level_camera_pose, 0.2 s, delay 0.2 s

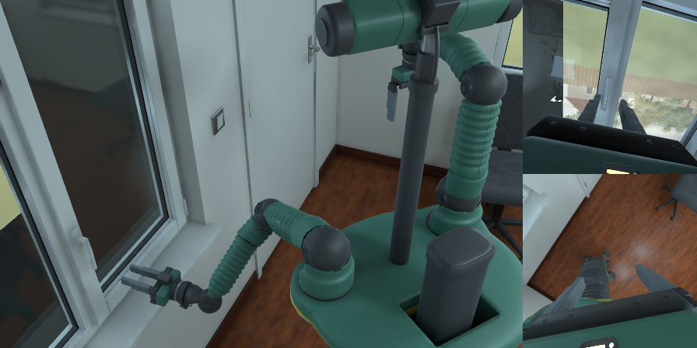R 379 868 1379, 0 100 0, 89 0 45, 110. L -462 1244 1124, -94 -10 33, -33 -5 -94, 42. Base. Camera 2314, -3 62 79, 100 5 0
R595717595500600500589500545110 L384811531406490533467495406042 B500500500

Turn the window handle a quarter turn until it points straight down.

done
